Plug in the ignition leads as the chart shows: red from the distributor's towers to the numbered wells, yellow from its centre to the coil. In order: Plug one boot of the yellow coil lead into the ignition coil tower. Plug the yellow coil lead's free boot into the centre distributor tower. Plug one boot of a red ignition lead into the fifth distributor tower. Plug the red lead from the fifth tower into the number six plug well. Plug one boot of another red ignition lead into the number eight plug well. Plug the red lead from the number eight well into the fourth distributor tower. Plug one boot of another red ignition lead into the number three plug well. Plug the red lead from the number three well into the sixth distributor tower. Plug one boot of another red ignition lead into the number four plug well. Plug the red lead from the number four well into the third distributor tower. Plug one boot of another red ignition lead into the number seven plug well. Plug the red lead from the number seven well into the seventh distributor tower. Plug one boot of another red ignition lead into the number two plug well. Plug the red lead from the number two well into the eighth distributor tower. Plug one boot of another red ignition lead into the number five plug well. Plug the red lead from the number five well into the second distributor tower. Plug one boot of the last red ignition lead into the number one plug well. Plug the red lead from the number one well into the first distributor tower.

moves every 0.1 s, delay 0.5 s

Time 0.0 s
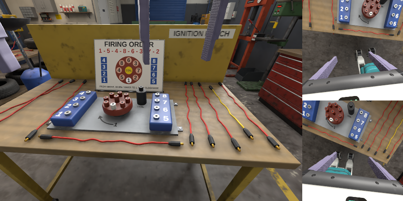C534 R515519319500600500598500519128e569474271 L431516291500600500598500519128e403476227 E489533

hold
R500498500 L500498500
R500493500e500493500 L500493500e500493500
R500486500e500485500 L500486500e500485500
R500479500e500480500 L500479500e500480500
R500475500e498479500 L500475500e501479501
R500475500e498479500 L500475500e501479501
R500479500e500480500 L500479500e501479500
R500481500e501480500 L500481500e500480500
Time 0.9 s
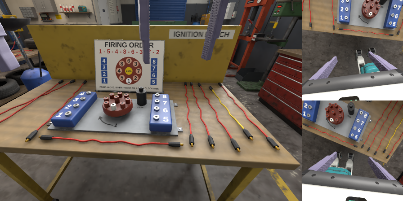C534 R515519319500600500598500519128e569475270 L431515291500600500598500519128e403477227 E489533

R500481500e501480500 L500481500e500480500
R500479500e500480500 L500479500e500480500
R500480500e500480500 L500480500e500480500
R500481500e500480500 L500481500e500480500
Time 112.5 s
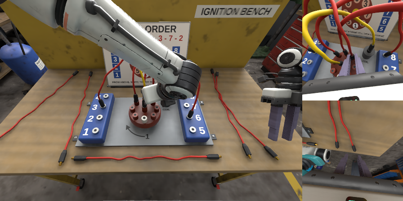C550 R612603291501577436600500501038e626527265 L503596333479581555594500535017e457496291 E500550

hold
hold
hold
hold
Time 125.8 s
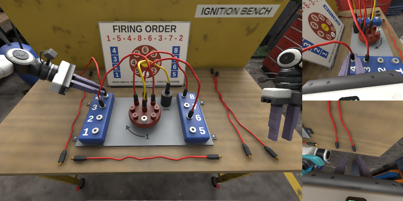C550 R612603291501577436600500501038e626527265 L449599345574565514518500402016e375535267 E500550

L498514499
L498516499
L497515499
L497517499
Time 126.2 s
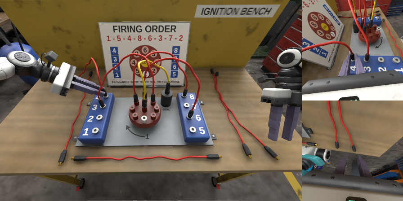C550 R612604291501577436600500501038e626527266 L448600345575564514518500402016e375536267 E500550

L497520499
L499502501500500501500
L499502501499500502500
hold
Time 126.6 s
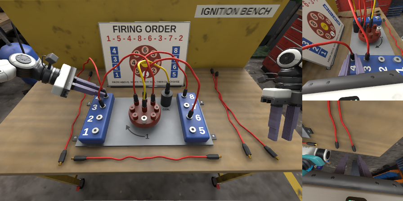C550 R612604291501577436600500501038e626527266 L448601345576564514518501402016e375537267 E500550

hold
hold
hold
hold
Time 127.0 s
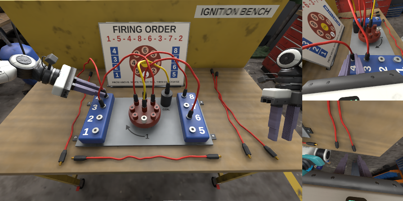C550 R612604291501577436600500501038e626527266 L448601345576563514518501402016e375537267 E500550

hold
hold
hold
L498502500500500502511
hold
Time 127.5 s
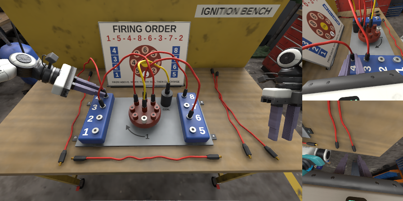C550 R612603291501577436600500501038e626527265 L449601345576564514518500402016e375537267 E500550

hold
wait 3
L498498499
L494495498
L487488497
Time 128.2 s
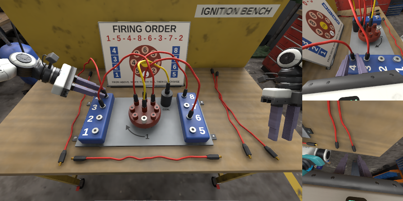C550 R612603291501577436600500501038e626527265 L448602345575565513518500402027e375537267 E500550

L479480496
L469475497499499501500
L461473498498498503500e494487487
L454474503498497507500
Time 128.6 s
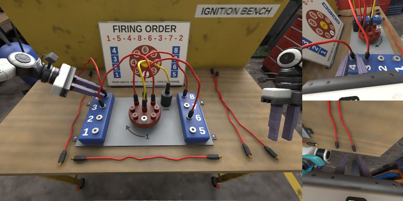C550 R612603291501577436600500501038e626527265 L447601345574565514518500402027e375536267 E500550

L449477508497494511500
L445481513496491514500
L442485517495490518500e507482511
L445490520493489520504e513479519
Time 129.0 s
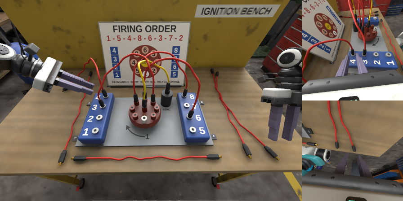C550 R612603291501577436600500501038e626527265 L436592343574566514519500402027e372534262 E500550

L454496523493487522500
L465503524493486524509
L476509525493485526500
L483513526492484527500
